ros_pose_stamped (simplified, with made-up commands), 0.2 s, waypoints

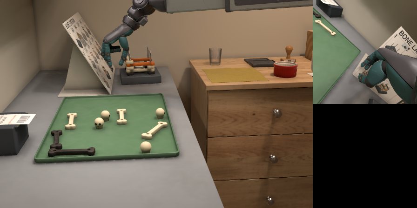R 799 -3 125, 1 0 -100, 85 53 1, 22, tips 15 29 122, 24 66 123, 6 66 123, -8 31 78, -18 32 70. Base. Camera 110 1231 431, 38 -87 -31, -92 -39 -2
pose: {position: {x: 0.7986, y: -0.0030, z: 0.1255}, orientation: {x: 0.487, y: 0.873, z: 0.004, w: 0.003}}
gripper: {position: 0.0220}
thumb: {thumb_x: 0.0145, thumb_y: 0.0290, thumb_z: 0.1222}
index: {index_x: 0.0241, index_y: 0.0660, index_z: 0.1232}
middle: {middle_x: 0.0063, middle_y: 0.0660, middle_z: 0.1231}
ring: {ring_x: -0.0083, ring_y: 0.0315, ring_z: 0.0781}
little: {little_x: -0.0182, little_y: 0.0322, little_z: 0.0701}
base: {forward: 0.0000, left: 0.0000, turn_left: 0.000}

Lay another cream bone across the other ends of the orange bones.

pose: {position: {x: 0.7904, y: 0.0611, z: 0.1113}, orientation: {x: 0.486, y: 0.874, z: 0.006, w: 0.002}}
gripper: {position: 0.0221}
thumb: {thumb_x: 0.0147, thumb_y: 0.0282, thumb_z: 0.1214}
middle: {middle_x: 0.0063, middle_y: 0.0665, middle_z: 0.1223}
ring: {ring_x: -0.0083, ring_y: 0.0314, ring_z: 0.0778}
little: {little_x: -0.0178, little_y: 0.0328, little_z: 0.0707}
base: {forward: 0.0001, left: 0.0000, turn_left: 0.000}
